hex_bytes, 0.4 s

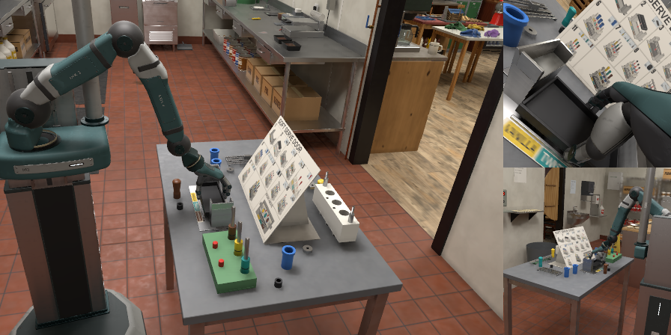R -82 818 1254, 1 100 -4, 96 0 27, 74, tips 15 3 125, 21 92 126, 4 92 126. Base. Camera 1714, 4 49 87, 100 -7 0

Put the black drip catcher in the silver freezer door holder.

805805877800800800621800800800800800800800800800800800800
